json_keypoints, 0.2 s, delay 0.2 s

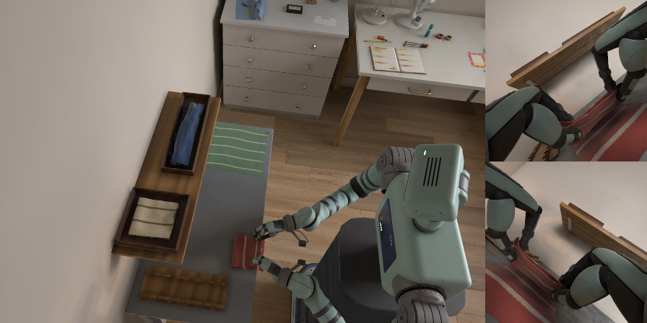R 472 -53 847, 65 31 -69, 70 11 70, 0, tips 13 25 105, 17 37 104, 4 37 105. L 475 31 848, 64 -33 -69, -69 14 -71, 0, tips 13 -25 105, 17 -35 103, 3 -37 105. Base. Camera 515 457 2111, 3 -55 -83, -99 -11 4
{"right": {"points": [394.3, -90.1, 930.4, 465.5, -54.5, 839.9, 479.5, -52.3, 854.0], "thumb": [13.3, 25.2, 104.8], "index": [17.1, 37.2, 103.7], "middle": [3.8, 37.2, 105.4]}, "left": {"points": [397.9, 71.7, 931.4, 467.8, 32.8, 841.3, 481.6, 30.1, 855.5], "thumb": [13.5, -24.5, 104.6], "index": [17.2, -35.4, 102.9], "middle": [3.1, -37.2, 105.1]}, "base": [0.0, 0.0, 0.000]}

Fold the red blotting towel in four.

{"right": {"points": [387.0, -90.9, 915.6, 459.4, -54.7, 826.5, 473.2, -52.6, 840.8], "thumb": [13.1, 34.2, 102.5], "index": [16.7, 33.3, 101.9], "middle": [3.9, 34.9, 104.2]}, "left": {"points": [390.4, 73.1, 916.6, 461.1, 33.7, 827.4, 475.0, 31.0, 842.0], "thumb": [13.0, -33.3, 102.3], "index": [16.8, -33.0, 101.5], "middle": [3.9, -35.6, 103.6]}, "base": [0.1, -0.2, 0.000]}
